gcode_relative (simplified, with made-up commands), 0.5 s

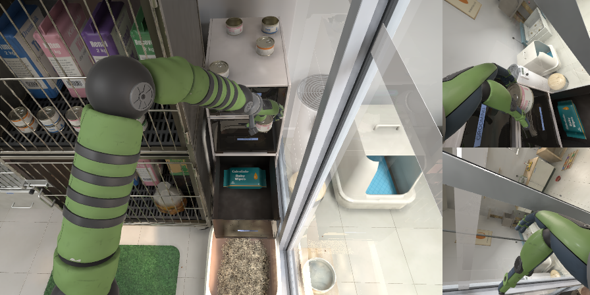R 504 72 1219, 35 93 10, 89 -30 -34, 118, tips 15 -28 141, 23 110 144, 6 110 144. L 423 821 920, -14 36 -92, -93 -36 0, 71, tips 15 3 146, 23 -85 144, 6 -82 144. Camera 356 158 1681, -7 59 -81, 100 4 -6

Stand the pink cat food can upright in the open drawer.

T2 G91 G1 X-8.9 Y-10.6 Z-117.4 A0.0 B-0.2 C-1.8 S56.7
